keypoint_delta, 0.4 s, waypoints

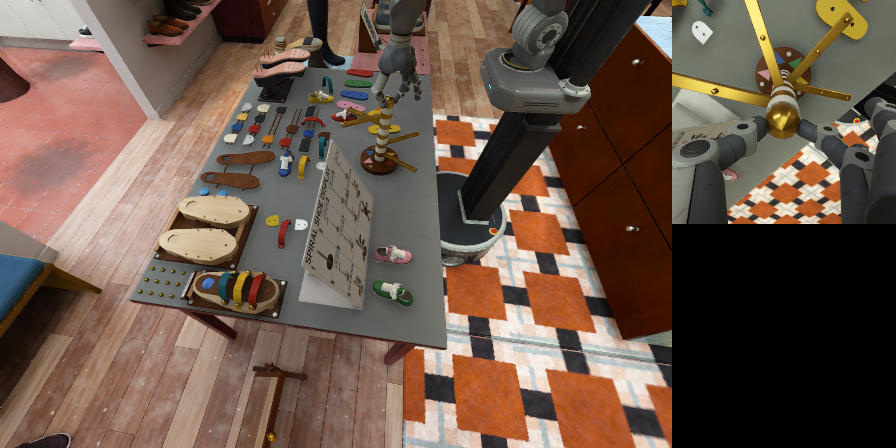R 177 564 868, 0 100 0, 86 0 51, 29, tips 0 -29 175, 30 95 176, 0 23 177, -30 94 177. Base. Camera 858, -1 84 55, 100 1 0

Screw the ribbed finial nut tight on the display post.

R500500501511500508486500492t500528489i500500500m500459478r500500500 B500500500
